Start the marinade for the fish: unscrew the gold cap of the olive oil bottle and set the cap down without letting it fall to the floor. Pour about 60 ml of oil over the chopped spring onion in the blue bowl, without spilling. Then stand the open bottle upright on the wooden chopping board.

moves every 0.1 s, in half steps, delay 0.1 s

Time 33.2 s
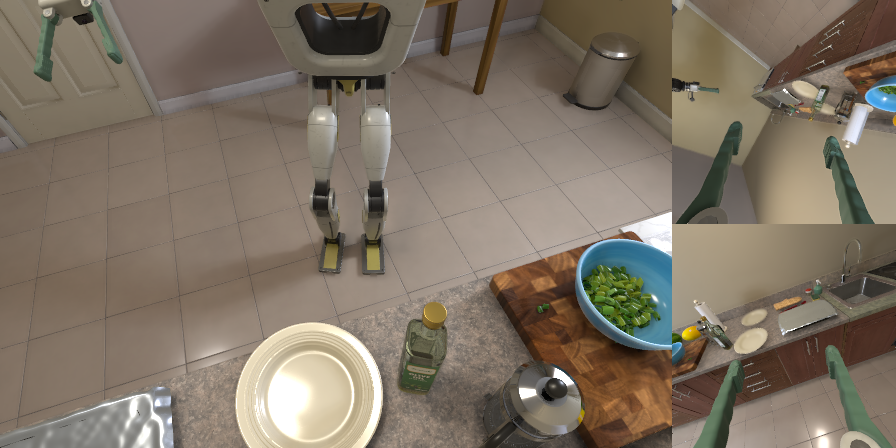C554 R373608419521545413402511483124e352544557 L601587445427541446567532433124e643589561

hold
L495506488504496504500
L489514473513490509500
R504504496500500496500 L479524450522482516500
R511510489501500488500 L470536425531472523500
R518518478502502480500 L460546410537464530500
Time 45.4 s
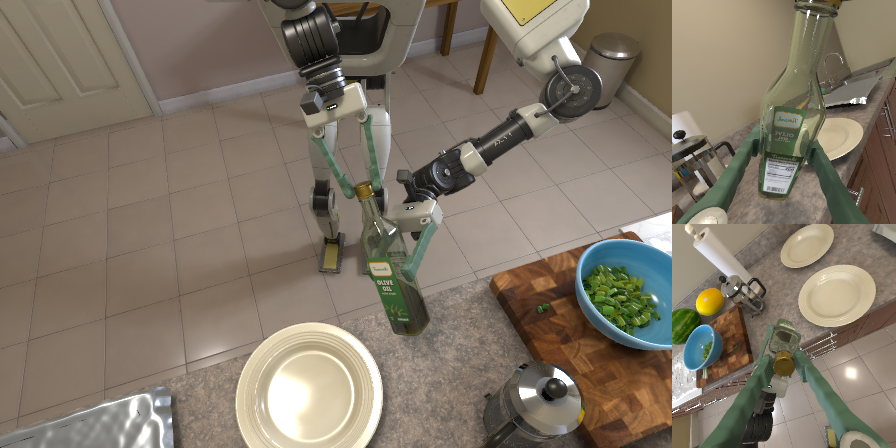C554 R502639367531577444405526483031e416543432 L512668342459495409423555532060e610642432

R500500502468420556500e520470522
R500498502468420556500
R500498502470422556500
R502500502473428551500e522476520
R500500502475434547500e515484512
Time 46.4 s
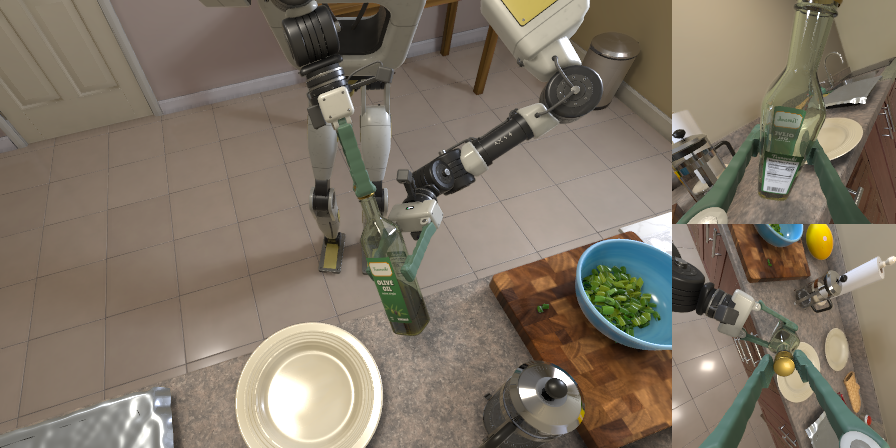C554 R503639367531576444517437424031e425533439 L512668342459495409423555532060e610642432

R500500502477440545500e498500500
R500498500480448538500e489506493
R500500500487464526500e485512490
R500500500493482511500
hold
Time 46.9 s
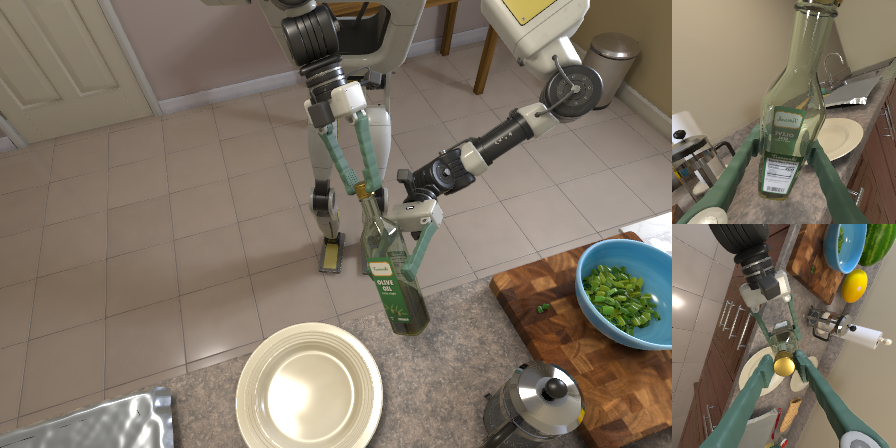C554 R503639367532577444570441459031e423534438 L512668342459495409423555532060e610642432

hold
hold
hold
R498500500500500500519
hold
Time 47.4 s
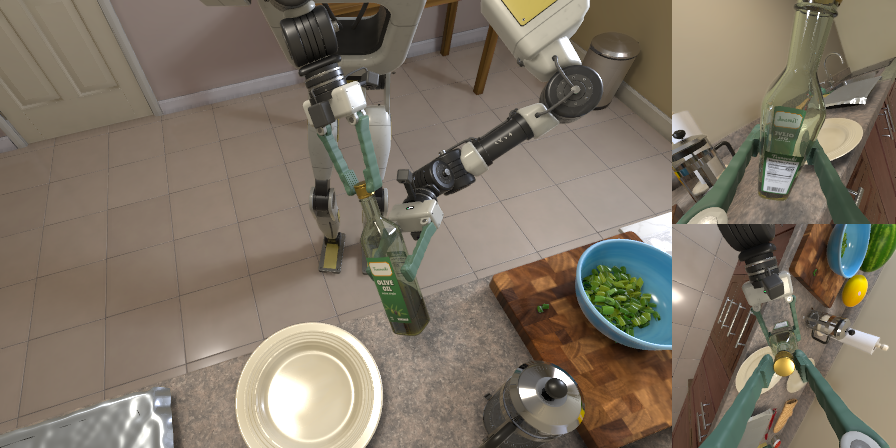C554 R503639367532576444572442462031e423535438 L512668342459495409423555532060e610642431

R500500500
hold
hold
hold
R500500502502504498500e496504496
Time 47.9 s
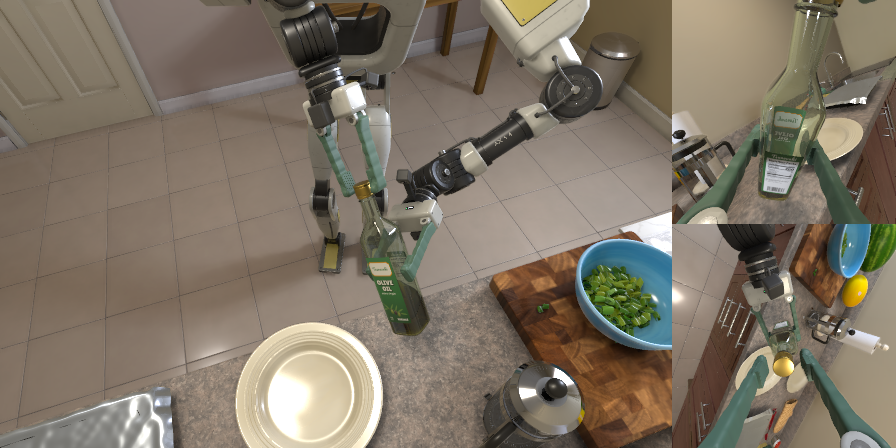C554 R503639367532576444572442462050e423535438 L512668342459495409423555532060e610642431

R500500502514532478500e465540470
R500500500525564455500e436580445
R498500498530578444500e444578452
R498498498530578442500
R500500502530576442500
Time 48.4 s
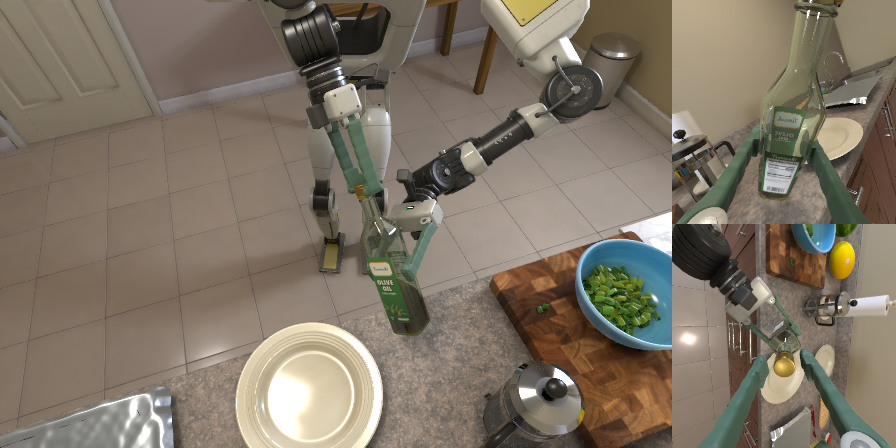C554 R502639367531577444532436430050e413547429 L512668342459495409423555532060e610642431

R502498502530578444500
R500500502532578444500e493528487
R500500500532578442500
R500500500530578442500
R500500500530578444500
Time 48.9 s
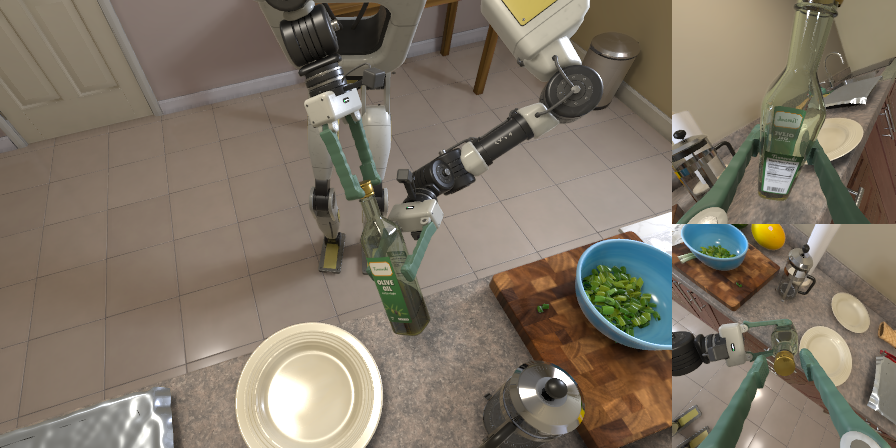C554 R503639367532577444445467423050e409557425 L512668342459495409423555532060e610642431

R500494500523560455500 L499498506504500502500
R500490502508528477500 L492500515513500507500
R500484502497506492500 L486502524519500512500
R500480502494500497500e497484506 L483504532524500514500
R500480502492500497500e491488507 L482506536526500515500
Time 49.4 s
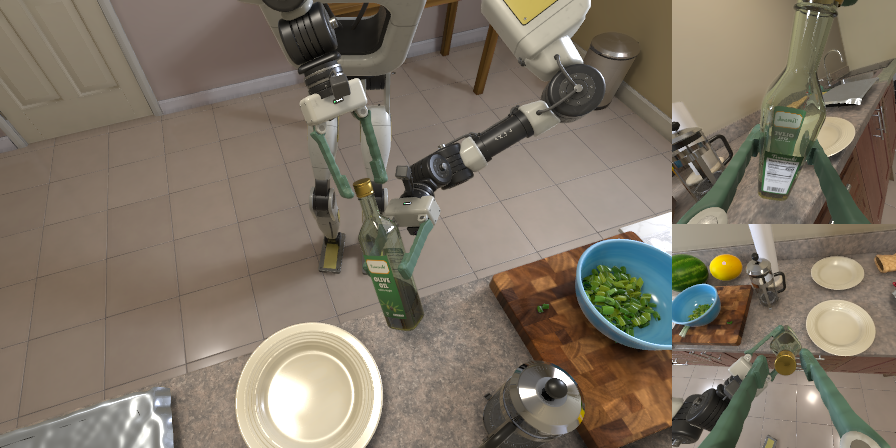C554 R502637367533575442413501451050e407562423 L511669345459501409420548536060e611642432

R500482502492500497500e488494505 L478504537528500517500
R500484500494500497500 L476502539530502517500
R500486500492500497500 L476500541530502517500e512482499
R500488500491500495500 L478502541528500517500e510482497
R500492500493500495500 L478502541528500515500
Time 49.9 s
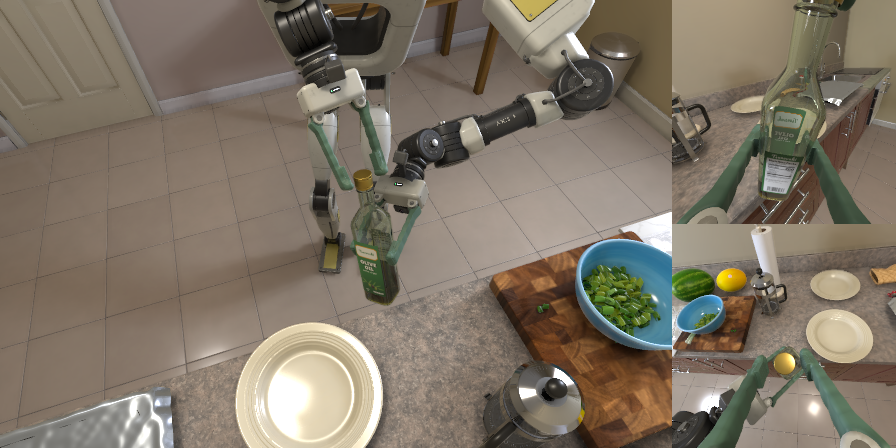C554 R503632367535569437413500451050e405560424 L505671355457520412414522547060e614639432

R498496502494498497500 L480502538526500513500
R500496500494500497500 L482498534521502512500
R500498500496500498500 L486500524515502508500
L495498511
hold
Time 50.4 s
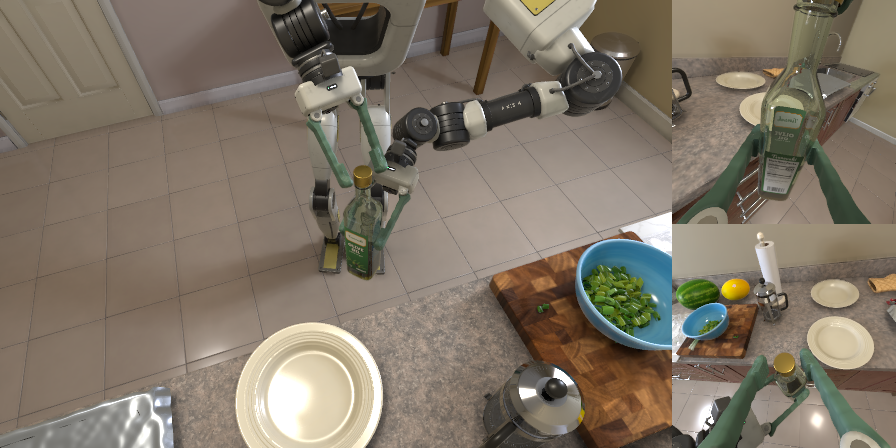C554 R502631367537564433413500451050e402561424 L500671364454534418413501549060e616637432

L500498500500500500500
R500500500500500500460
R500500502500500500460
R500500502500500500460
R500500500500500500460
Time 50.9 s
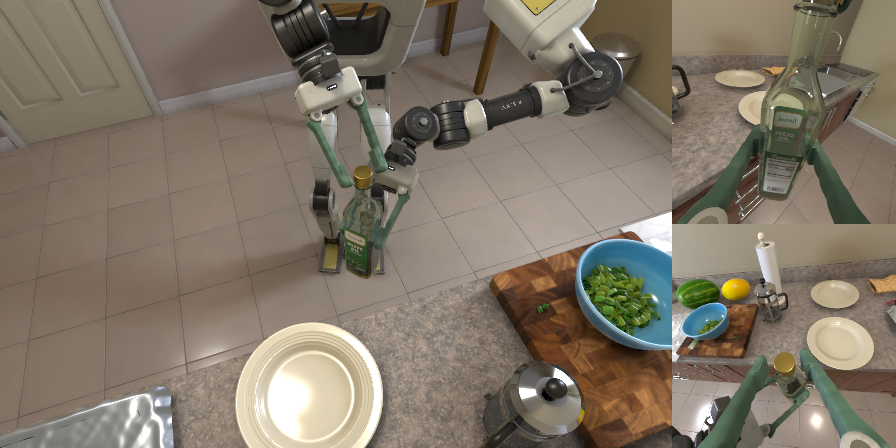C554 R502631367537564433413500451047e402561424 L499671365454534418413500549060e616637432

R500500500500500500465
hold
hold
hold
R500498502
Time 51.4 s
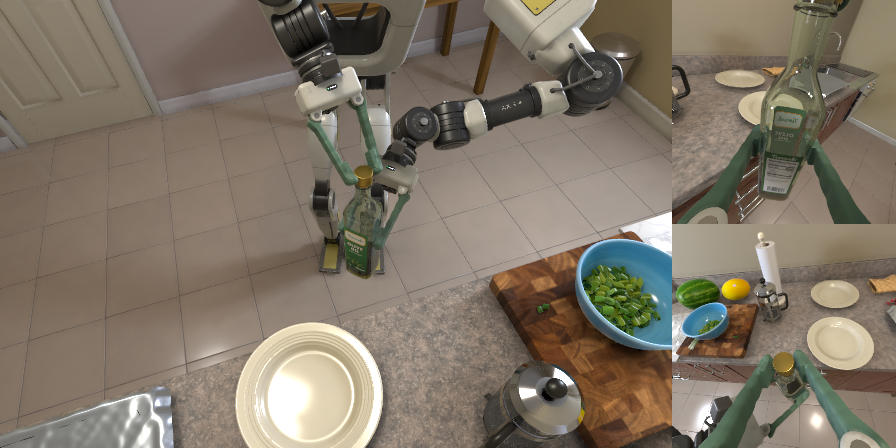C554 R502631367538564433413500451031e402561424 L499671365454534418413500549060e616637432

R500496500 L500498502502500500500
R500492500
R500486500
R500484502 L500498500
R500488502
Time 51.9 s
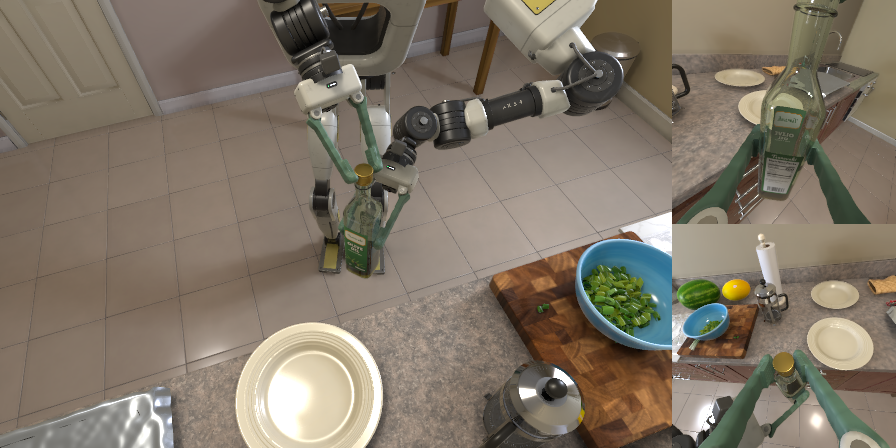C554 R502629367538564433413500451030e402560425 L499671365454535418413500549060e616637432

hold
hold
hold
R500478500
R500460502 L502498500
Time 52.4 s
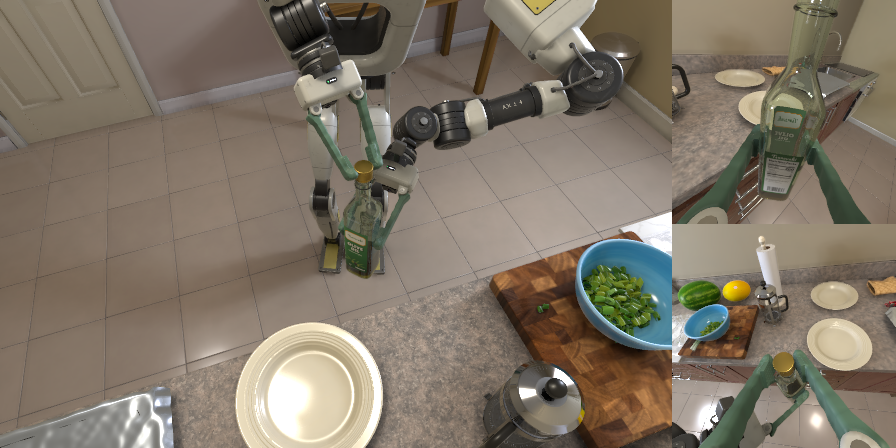C554 R502628367537565433413500451030e402559425 L499671365454534418413500549060e616637432

R500470502 L512494497500496504500
R500494500 L523494491503494510500
R500506500 L538492484504490516500e524494514
R502510496 L552490474506486519500
R504522483500498500500 L561488471507482523500
